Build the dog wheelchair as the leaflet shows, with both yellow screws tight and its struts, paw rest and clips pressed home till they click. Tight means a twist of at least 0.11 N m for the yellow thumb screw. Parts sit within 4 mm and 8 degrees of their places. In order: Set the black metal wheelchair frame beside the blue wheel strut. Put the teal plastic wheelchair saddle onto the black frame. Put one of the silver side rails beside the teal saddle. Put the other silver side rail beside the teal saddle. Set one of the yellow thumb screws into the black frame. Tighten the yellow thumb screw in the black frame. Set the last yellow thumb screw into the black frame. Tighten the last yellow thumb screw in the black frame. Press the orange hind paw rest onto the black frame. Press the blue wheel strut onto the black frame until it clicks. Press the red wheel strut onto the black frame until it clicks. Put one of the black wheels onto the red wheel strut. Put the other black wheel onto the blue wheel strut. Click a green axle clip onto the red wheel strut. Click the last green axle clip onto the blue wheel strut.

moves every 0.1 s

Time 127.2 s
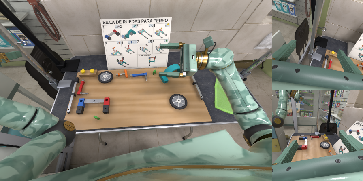C557 R524577337401508512509468594110e603597267 L386563325476549583597505525110e438596269 E487557

R500500500500500500460
R496500499499500499460
R489501497498500497460
R478502495497500494476 L500499499
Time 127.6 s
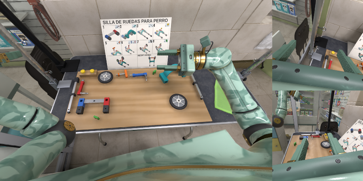C557 R521578336401511512508470595046e603597267 L386563325476549583597505525110e438596269 E487557

R467502493496499491500
R458502492495499490500
R453501491494500490500e483498528
R452500491495500490500e476499530
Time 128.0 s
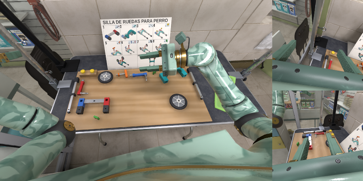C557 R502579333404526509503477597046e599596277 L386563325475549583597505525110e438596268 E487557

R452500490495499490500e472498532
R451501490495499490500e468497532
R451501490495500490500e463496532
R451502490495500490500e460495530
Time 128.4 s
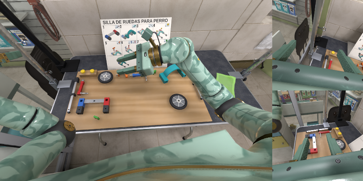C557 R484579329408539506500483599046e585595290 L386563325475550583597505525110e438596268 E487557

R452504490495499490500e459493527
R454508490495499491500
R456515490495500491500
R460523491495500491500
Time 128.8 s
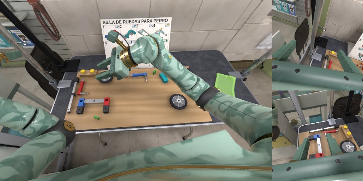C557 R464584325414551502497491600046e568592300 L386563325475549583597505525110e438596268 E487557

R463530492496500492500
R470536493497500493500
R477540494497500495500e479509490
R485545496498500496500e486513485
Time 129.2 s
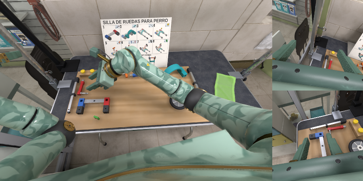C557 R450601322420560498496497600046e556594299 L386563325475550583597505525110e438596268 E487557

R490548497498500497500e491513484
R493548498499500497500e493512485
R493546498499500498500
R495538499499500498500
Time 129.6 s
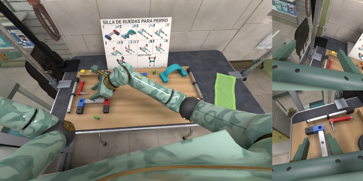C557 R447622322423563497496500600046e553599292 L386563325476550583597505525110e438596268 E487557

R497526499
R499514499500500499500
R500505499
hold
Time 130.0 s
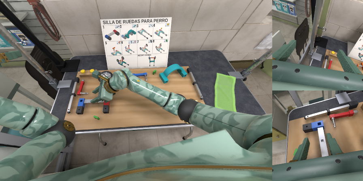C557 R446627322423564497495500600046e551600291 L386563325476549583597505525110e438596268 E487557

hold
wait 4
R500507503
R499516506500501500500
R496524505
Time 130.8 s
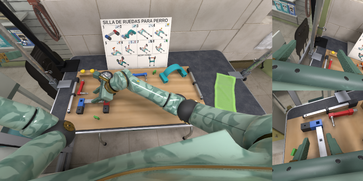C557 R446630323424564497496500600046e551600290 L386563325476549583597505525110e438596268 E487557

R493528504500501500500
R493526502
R493519500
R495513500
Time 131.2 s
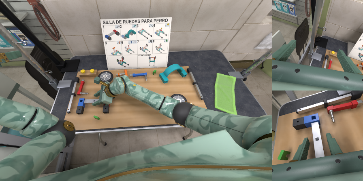C557 R443641324423564497497500600046e546601288 L386563325476550583597505525110e438596268 E487557

R496508500
hold
R500500499
hold
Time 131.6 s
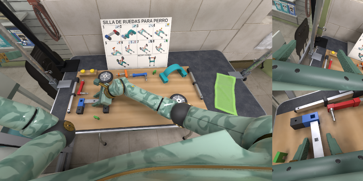C557 R442643324423564498497500600046e545601287 L386563325476550583597505525110e438596268 E487557

hold
R500500500500500500460
R500500500500500500460
R500499500500500500460
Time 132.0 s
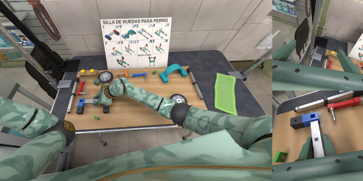C557 R442644324424564498497500600021e545601287 L386563325476549583597505525110e438596268 E487557

R500499500500500500479
hold
hold
R500494500
R502488500
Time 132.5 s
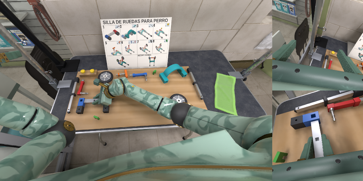C557 R442643324424564498497500600022e545601287 L386563325476550583597505525110e438596268 E487557

R508484503
R516484508e513499504
R526490515e519499505
R535497520500499501500e525498507
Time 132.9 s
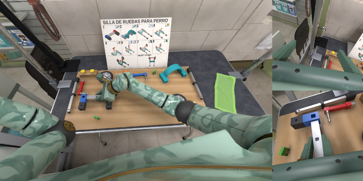C557 R448637328424565498497500600022e551600290 L386563325476549583597505525110e439596269 E487557

R541501524500498501500e528497509
R543503525
R543504525500499500500
R543504524
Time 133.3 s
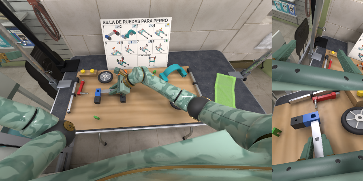C557 R467638338423564496495500600022e563598293 L386563325476550583597505525110e438596268 E487557

R541504523500499499500
R538504522
R529502517500499500500
R519501511
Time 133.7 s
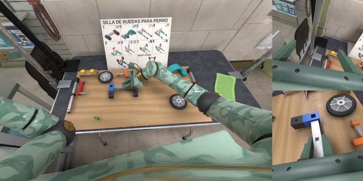C557 R481640347424564495494500600022e571595296 L386563325476549583597505525110e438596268 E487557

R509500505
hold
hold
hold
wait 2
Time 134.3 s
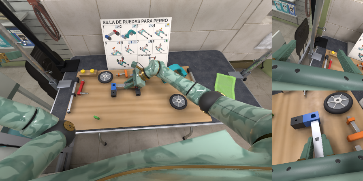C557 R485640349424564495493500600022e572595296 L386563325476550583597505525110e438596268 E487557

R500501500
R500503500
R500504500
R501505499
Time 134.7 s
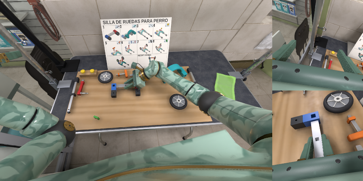C557 R485642349424564495493500600022e571595296 L386563325476550583597505525110e438596268 E487557

R501505499
R500505500
R500504500
R500499499
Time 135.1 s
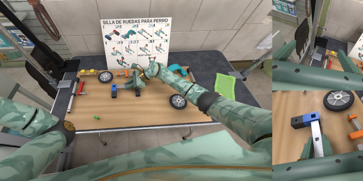C557 R485643349423564495493500600022e570595296 L386563325475549583597505525110e438596269 E487557

hold
R500499500
hold
hold
hold
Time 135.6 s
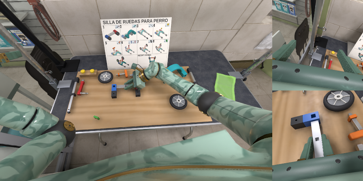C557 R485643349423564495493500600022e571595296 L386563325476550583597505525110e438596268 E487557

R500499500500500500516
hold
R500500499
hold
hold
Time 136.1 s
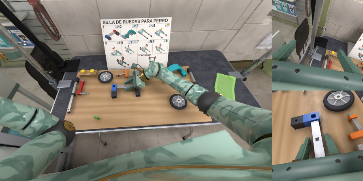C557 R485643349423564495493500600038e571595296 L386563325476549583597505525110e438596268 E487557

hold
hold
Re506491508
Re511484515
Re511482516
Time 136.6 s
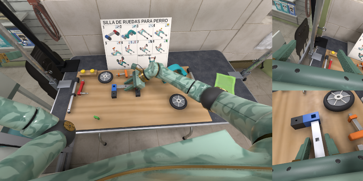C557 R485643349424564495493500600038e573592299 L386563325476549583597505525110e439596268 E487557

R501500499e509483515
Re507483515
Re505483514
Re503482514
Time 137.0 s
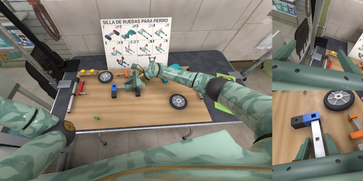C557 R485643349423564495494500600038e576584305 L386563325476550583597505525110e438596268 E487557

R500500499e501485511
R501500499e500493506
Re500499502
hold
hold
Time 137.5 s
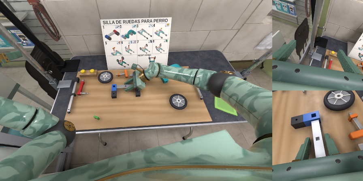C557 R485643349423564495494500600038e577580308 L386563325476550583597505525110e438596268 E487557

R502494500
R504487500
R507479502
R507473504500501502500
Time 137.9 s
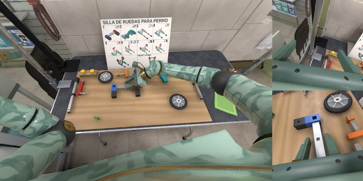C557 R486638349423564495494500600038e580578309 L386563325476549583597505525110e438596268 E487557

R502470510502503505500
R495470515503506509500
R489470520504509512500
R485471522504511514500
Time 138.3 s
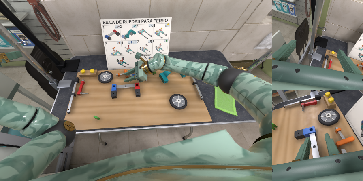C557 R485625356416554505503495600038e584576308 L386563325476549583597505525110e438596268 E487557

R486471524504511515500
R489472525504512515500
R492471525503513515500
R494471525503513515500
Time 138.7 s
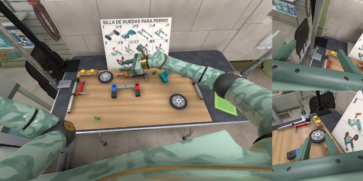C557 R480615365409537520519492598038e582581306 L386563325476550583597505525110e438596268 E487557

R497472525503514514500
R500472525502514513500
R502472525501514513500
R505474525501514513500
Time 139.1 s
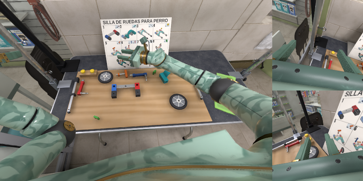C557 R480601378410516542542496591038e579585303 L386563325476550583597505525110e438596268 E487557

R508475525501515513500
R511477525500515513500
R513478524500515513500
R515480523499515512500
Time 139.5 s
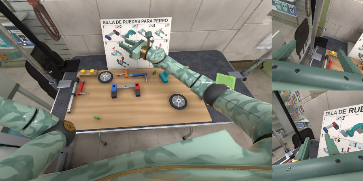C557 R483592387419501558558504581038e575590300 L386563325476550583597505525110e438596268 E487557

R517483523498516512500
R519484522498516512500
R521487521498516511500
R523489519497516510500
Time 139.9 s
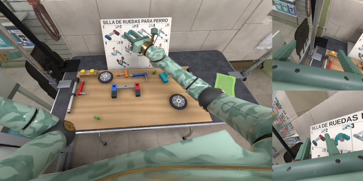C557 R491585397435489575573518566038e571593299 L386563325476550583597505525110e438596268 E487557

R524491518496516510500
R525492517496516510500
R526496516496516510500
R527498514495516509500
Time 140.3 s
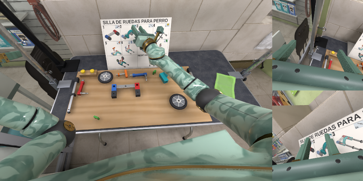C557 R503581406459486590583535543038e568594298 L386563325476549583597505525110e438596268 E487557

R528501512494516509500
R529503511494516509500
R529506509493516508500
R528507507493516507500
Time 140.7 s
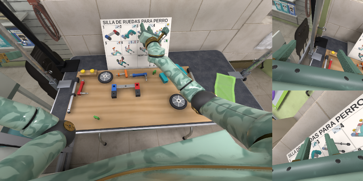C557 R516583411483491598585549519038e564595297 L386563325476550583597505525110e438596268 E487557

R528508505492517507500
R528511502492517507500
R527513500491516506500
R527515498491516506500
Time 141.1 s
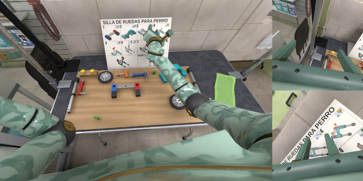C557 R528588412508503600581558492038e558597295 L386563325476550583597505525110e439596268 E487557

R526516495490516506500
R525517493489515505500
R523517491489515504500
R522518488489515503500
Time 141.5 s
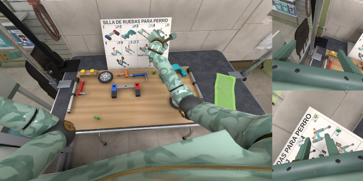C557 R539596409529519594572560465038e552598293 L386563325476549583597505525110e438596268 E487557

R521519485488515503500
R519519484487514502500
R517518482486514501500
R516517480486513501500
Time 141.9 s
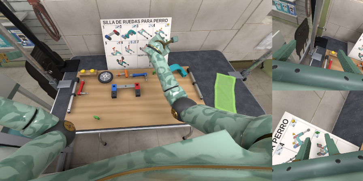C557 R547604402547537580560553440038e545598291 L386563325475549583597505525110e438596268 E487557

R515516477485512501500
R514515476485512500500
R512513475484511498500
R511512474483510497500
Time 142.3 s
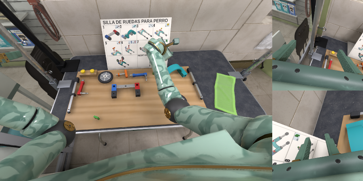C557 R553611392559553561548537420038e538597290 L386563325475549583597505525110e438596268 E487557

R510509474483509497500
R508507474483508496500
R507504474483506496500
R506502477485505496500
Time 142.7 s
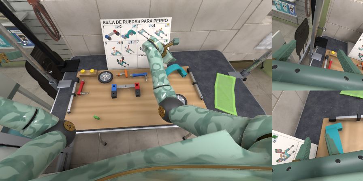C557 R557615381568563538539513409038e532595290 L386563325475549583597505525110e439596268 E487557

R505500483488503496500
R504500489492502497500
R501499494496501499500
R500499498
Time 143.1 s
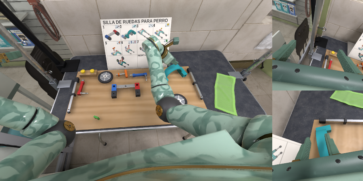C557 R558615376571564528537500407038e530594290 L386563325476550583597505525110e438596268 E487557

hold
hold
R501500500500500500528
hold
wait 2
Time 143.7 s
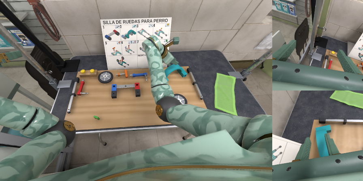C557 R558615376571564528537499407038e530594290 L386563325476549583597505525110e438596268 E487557

hold
hold
hold
hold
R501501498
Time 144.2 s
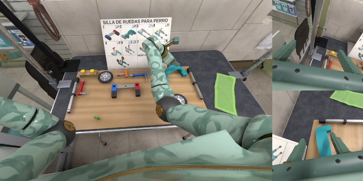C557 R558615376571564528537499407066e530594290 L386563325476549583597505525110e438596268 E487557

R503504497500501500500
R507510496
R511519497501501500500
R511523498
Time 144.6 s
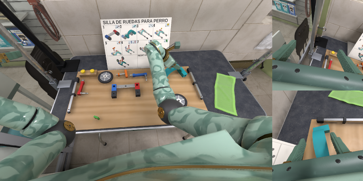C557 R562621374572564527535500406066e532596288 L386563325476550583597505525110e438596268 E487557

R510522500
R507516502
R504511501
R502506500
